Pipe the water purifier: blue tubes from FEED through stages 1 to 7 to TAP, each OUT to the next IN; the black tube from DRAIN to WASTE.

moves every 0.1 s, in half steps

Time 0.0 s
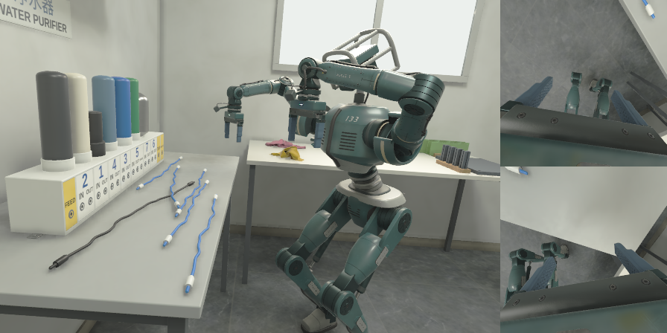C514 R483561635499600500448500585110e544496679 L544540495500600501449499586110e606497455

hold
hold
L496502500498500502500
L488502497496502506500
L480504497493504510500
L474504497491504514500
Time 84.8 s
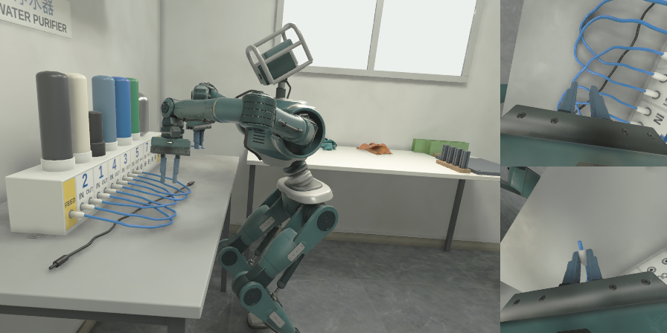C514 R451566590499600501445500417012e443508664 L446574480502596472401499489023e507515453

R542504398498524500500e462464384 L512502459500474500500
R540508400498520500500e473470380 L512500463500476500500
R538512398498516500500 L510500467500478500500
R538514398498514500500 L510502468500480500500
R536512398498514500500 L508504472500484500500
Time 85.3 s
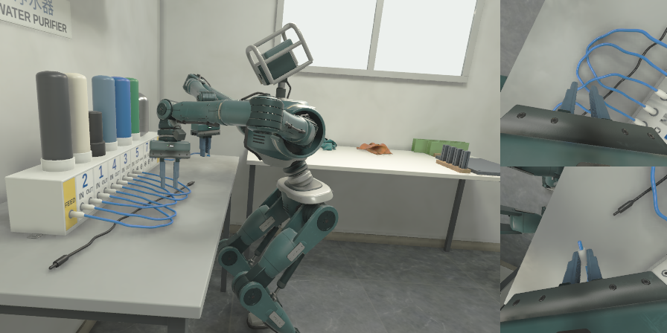C514 R461568563500600501431501428012e436501632 L449574470508596473405499468023e512516451

R536512398498514500500 L507502476500486500500
R536514398500514500500 L505500484500490500500
R536514398500514500500 L505500490500492500500
R536518400498512502500 L502500494
R536524402498508502500
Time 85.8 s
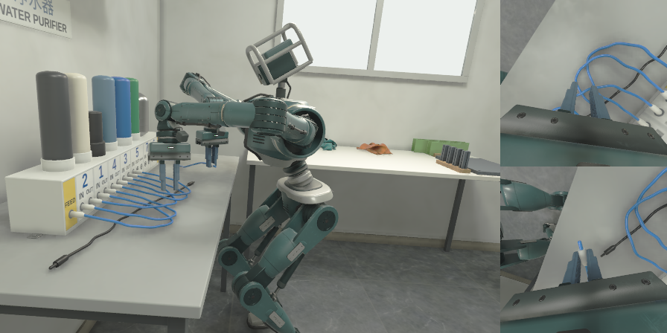C514 R471572536500600501422501437012e440501601 L451574466510596474409499459023e513516450

R531534408498500500500
R529544413498494500500
R524550427498490500500
R519552443500490500500
R510546463500492500500
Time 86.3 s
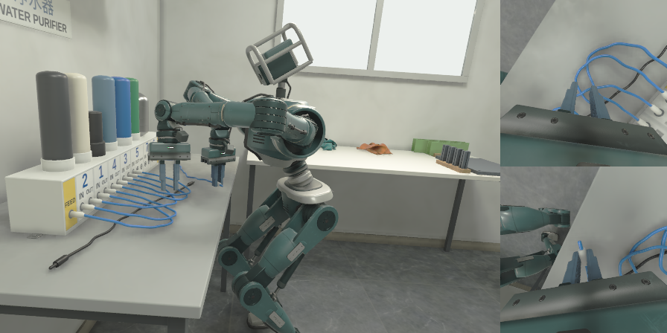C514 R479583515501600501425501434012e448510580 L451574466510596474409499460023e513516450

R505536478
R503526490
R500516496498498502512
hold
R500502500500500500500
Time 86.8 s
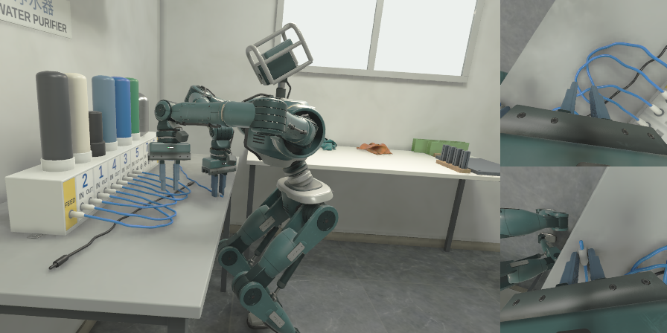C514 R480590512500600500427500432023e450513577 L451574466510596474408499460023e513516450

hold
hold
hold
R500490500
R500478502
R498462506500496500500
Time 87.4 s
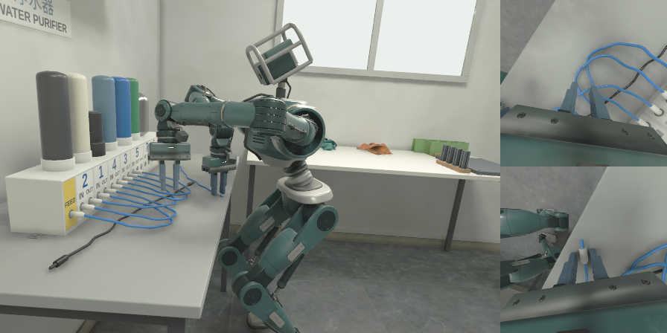C514 R480587512500600500427501432024e450512577 L451574466510596474408499460023e513516450

R493452514500488500497
R486452529498474498500
R479458547498460496500
R472468563498448494500
R470472572498442494500
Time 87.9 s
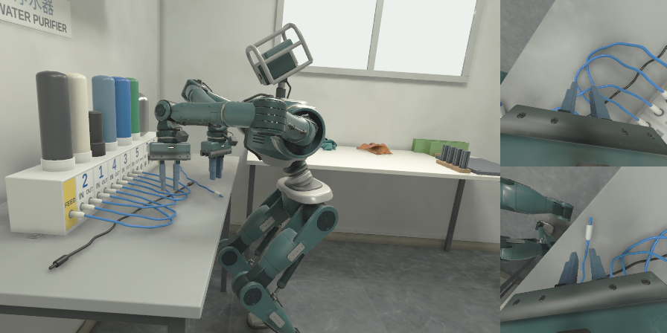C514 R476576521502600499448500414021e443508589 L451574466510596474408499460023e513516450

R466476578498438494500 L502500504
R464478578500436494500 L506500508500498500500
R462482576500436494500 L509502515500496500500
R460482576502436494500 L513502523500496500500
R458484578502436492500 L520502533500494500500
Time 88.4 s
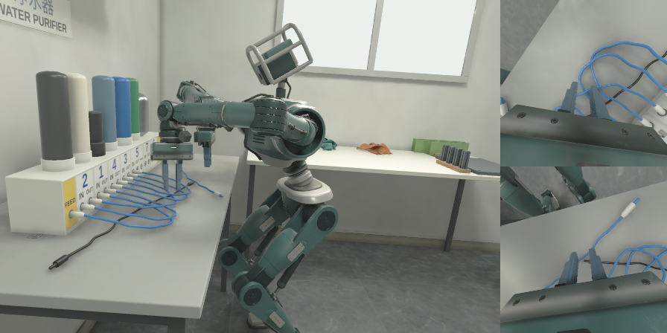C514 R466570542507600500504500400021e434510611 L452575469511596474409499458023e514516450

R457486580502436492500 L526504542500492500500
R457490580502438494500 L529504548502490500500
R458492578504438494500 L531504556502488500500
R455496580504436494500 L537504562500488500500e492492506
R454498578504436494500 L538506564500488498500e487488509
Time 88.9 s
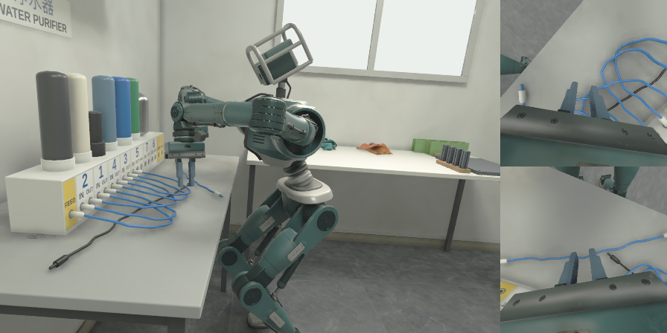C514 R454568563511599508558500418021e431515631 L460576482512596475414498450023e513516450

R451500579504434496500 L540506566502486498500
R451504579506436496500 L540506566502486500500
R451506579506436496500 L540506566500486500500
R452510577506436496500 L538506564500486498500
R449512579506436496500e520500565 L535504560502488498500
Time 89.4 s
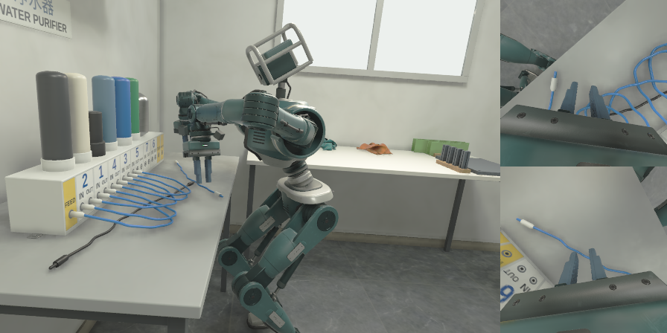C514 R442569584506598517593500464021e433520649 L471577500516596477421498439023e508514453

R447514579506436498500e526488564 L533504556502488500500
R448514577506436500500 L529504548502490500500
R448518577506436500500 L524504539500492500500
R448518575508440498500 L518502531500494498500
R454516568506444500500 L513502523500496498500
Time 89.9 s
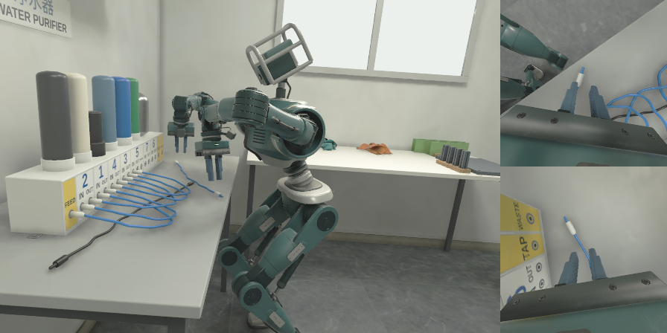C514 R428574605495597523598500520021e441522666 L478578512517596478426498433023e502513457

R465512548504458500500 L507502514
R476508533504472500500 L506500508502498500500
R487504515502486500500
L500500500
hold
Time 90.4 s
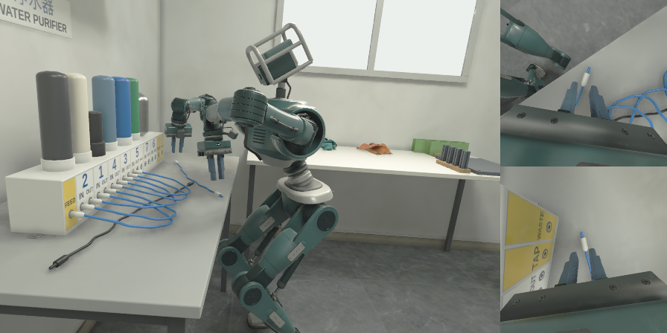C514 R422576613489597523591500542021e445524673 L479578514518596479427499432023e501513458

hold
R500514502 L500512496498504500500
R498530506 L500526494498510500500
R497544512 L500538492500514500500
R497548514498498500500 L501544490500514500500
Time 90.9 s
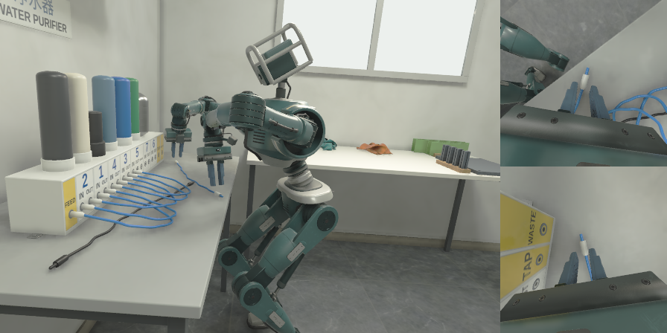C514 R422582615490597523591500542021e445526674 L479584512516596478422499437023e500515458

R497544510 L501540490500510500500
R498534508 L502532492e500508498
R498524506 L502524494e502506496
R498518504 L502518496
hold
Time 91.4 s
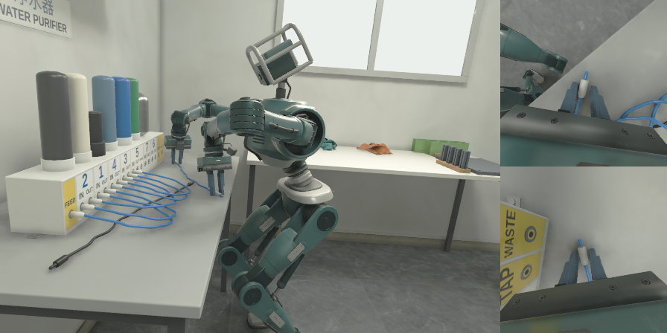C514 R421590616489597523590500543021e447530676 L480591511516596477420499440023e500519457

hold
hold
R500504500500500500479 L500502498500500500477
hold
hold
hold
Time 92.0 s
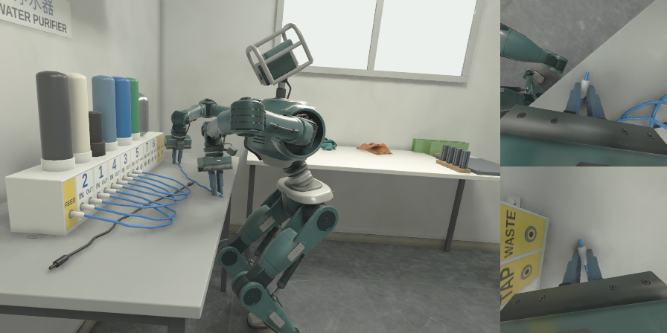C514 R421590616489597522590501543012e447530676 L480591511516596477420499440012e500519457

hold
hold
R500494500 L498494500
R498484498e500484500 L496484500500504500500
R498460496500494500500e500480498 L492460504500512500500
R498440492500488502500e500476496 L485440509498522500500
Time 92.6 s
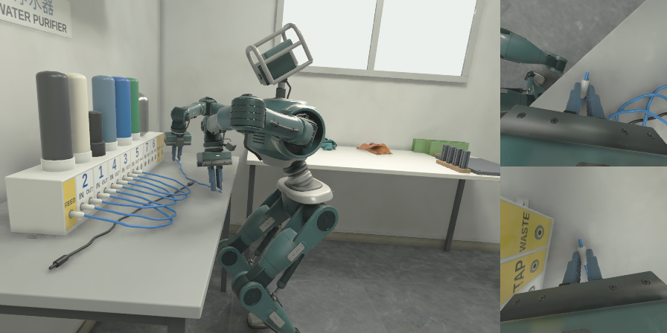C514 R421584616488597522589500545012e447528676 L478585511514596477417499445012e501517457

R499422488500482502500 L473424515498536502500
R497412482500478502500 L465416518498546502500
R495416478500474500500 L459418522500554500500
R495426476500472500500 L451426525500558500500
R495444474500470500500 L445444525500560502500
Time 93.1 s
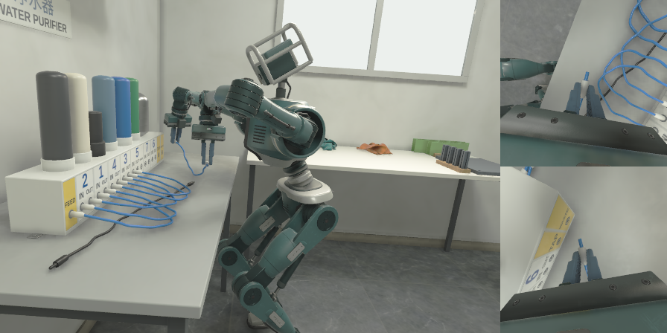C514 R420565611483597519578502562012e446520673 L469566516504596473402499482012e498507463

R494462472498470502500 L440462527498562502500e478484527
R494480470498470502500 L438480529500564502500e479492525
R494492470498468502500 L436490530500564502500
R494498468498468500500 L436498528500562502500
R494500468498470500500 L434500528500562502500
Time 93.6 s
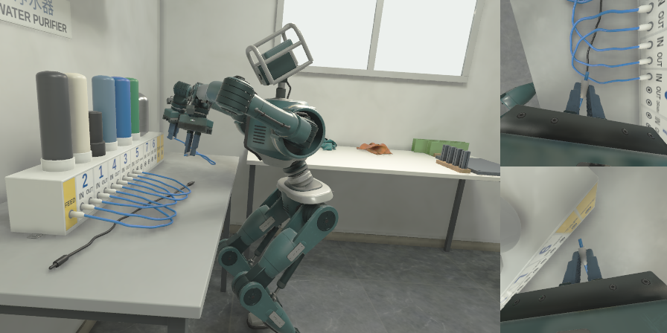C514 R418559602477597511555504583012e444518669 L451561524486596476410498543012e492506469

R494500468498470500500 L434500528502562502500
R496500468498470502500 L434500528502564502500
R496502468498470502500 L434502528502564502500
R496506470496470500500e495500490 L436506528502562502500
R494516470496468500500e496498492 L438514529500562502500
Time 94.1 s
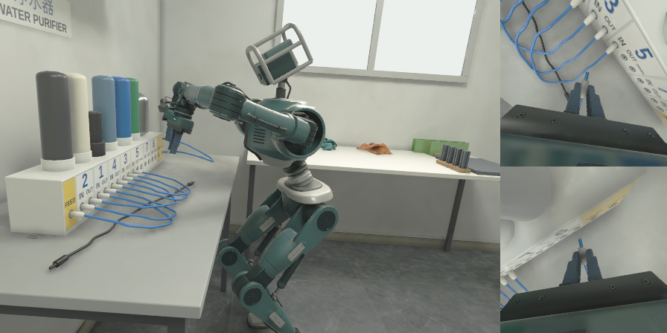C514 R417560594474597502530506595012e441518666 L434562532476596489448497585012e486511473

R494526470498468500500e494506494 L438524527500562502500
R496542472498470500500 L441542525502562500500
R495556474498472500500 L445556521502558500500
R497568476498476500500 L449566521500548500500
R499568480498482500500 L457566518500536500500
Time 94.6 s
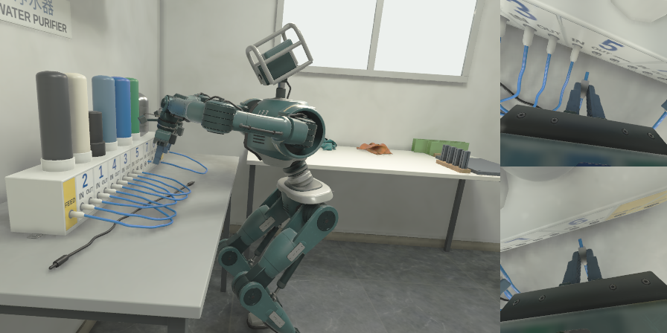C514 R416573587474596494505507600012e439523664 L419575538475597503495496600012e480521477

R499556484498490500500 L469556512500522502500
R499536490500496500500 L482538507
R500518496 L492518506500502500500
hold
R500500500
hold
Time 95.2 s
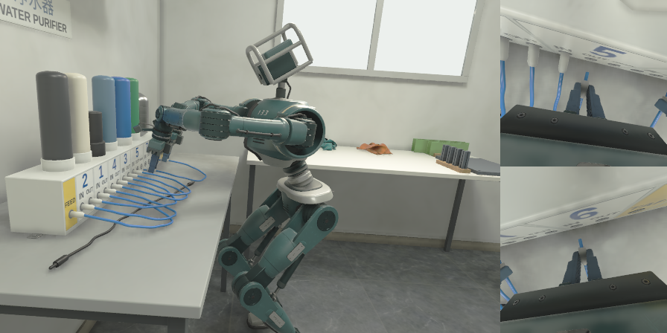C514 R415580585474596493502507600012e438527663 L416582540475597505502496600012e478526480

hold
hold
R490500499 L490500499
R480500501 L480500501
R476500501 L476500503502502502500
R478498501498498500500 L478500503
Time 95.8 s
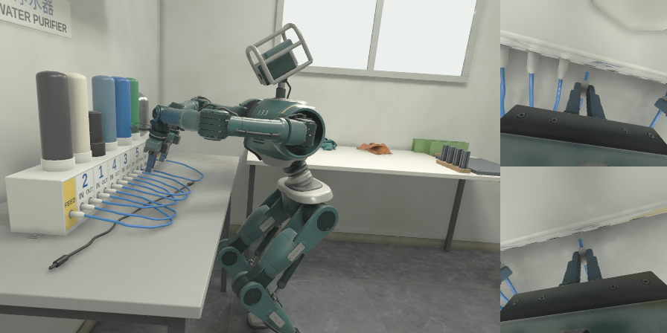C514 R412580585474596493502507600012e438527663 L412582540475597505503495600012e477527482

R482498499 L482500499
R484500501500500502500 L484500501
R484502499 L484500501
R482502501 L484502501500500502500
R484502499500500502500 L486502501
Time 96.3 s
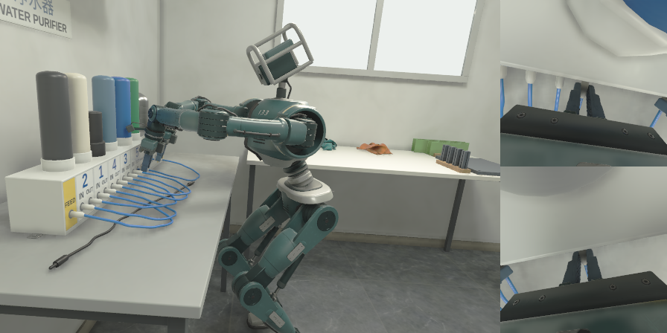C514 R409580585474596493501508600012e438527662 L409582540475597505503495600012e476527484

hold
L490502499
hold
R488502499 L490502499
R478504501 L480502501500500504500
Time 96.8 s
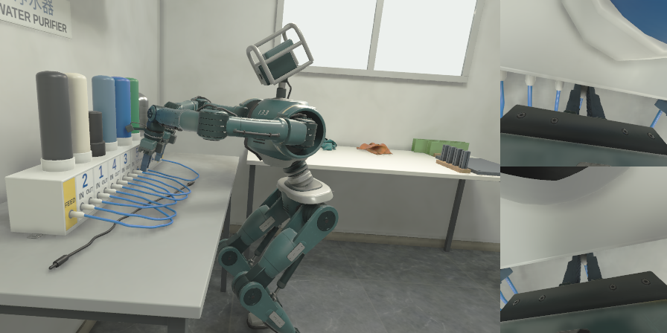C514 R408580585474596493501507600012e438527662 L408582540474596505503495600012e476527484

R468504500500500506500 L470504502
R460506500 L462504502500500506500
R454506499 L454504501502500508500
R454506499498502508500 L456506502
hold
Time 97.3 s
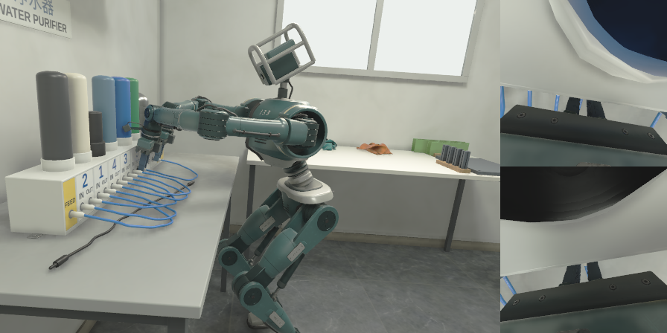C514 R407580585475597494500506600012e437528661 L406582540475597505503496600012e474528488

hold
hold
R482502499496500502500 L486502501502500506500
R502498500496500498500 L502500500502500502500
R506498500 L506500500502500500500
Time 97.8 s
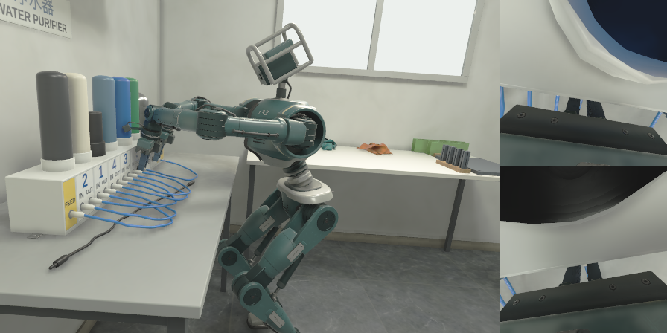C514 R406580585473596494501506600012e437527662 L406582540475597505503496600012e475527486

hold
R504498500
hold
R502498500
R488498499 L500502502
R474498501496500500500e500494498 L496504502
